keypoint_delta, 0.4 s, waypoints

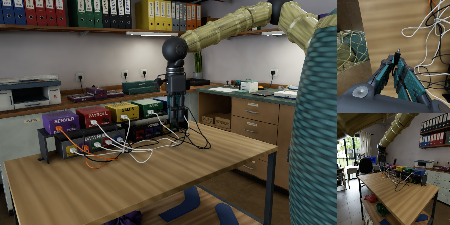R 21 220 888, 0 100 -1, -27 1 96, 12. Base. Camera 398, -1 23 97, 100 2 0

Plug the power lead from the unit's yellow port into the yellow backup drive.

R444481564483500513514499490
